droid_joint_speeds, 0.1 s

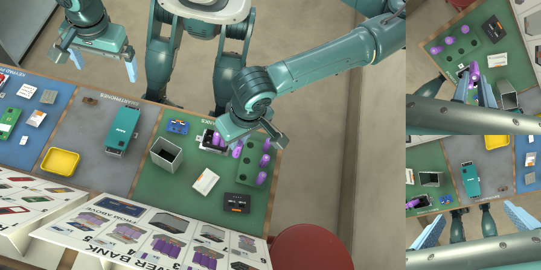R joints 97 31 -78 107 -79 103 -103, 406 -94 252, 0 0 -100, 0 -100 0, 110. L joints 109 48 -112 107 -80 79 -80, 447 214 153, 0 0 -100, 71 -71 0, 17. Torso joints 359. Base. Camera 774 196 815, -44 -8 -90, -26 97 4

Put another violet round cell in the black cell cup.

[0.00, 0.00, 0.00, 0.01, 0.00, 0.00, 0.00, 0.00, -0.02, -0.35, 0.12, 0.43, -0.02, -0.07, 0.78, 0.91, 0.000, 0.000, 0.000, 0.00]
